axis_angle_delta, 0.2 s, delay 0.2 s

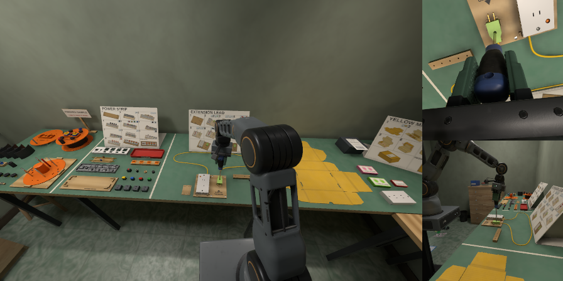R 496 85 195, -18 4 -98, 25 97 -1, 31. Base. Camera 24 162 745, 75 -4 -66, -6 -100 0

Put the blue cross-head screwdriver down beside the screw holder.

position: 0.1 0.0 0.7; rotation: -0.08 -0.64 0.76 0.5; gripper: 2.2
base: 0.0 0.0 0.0
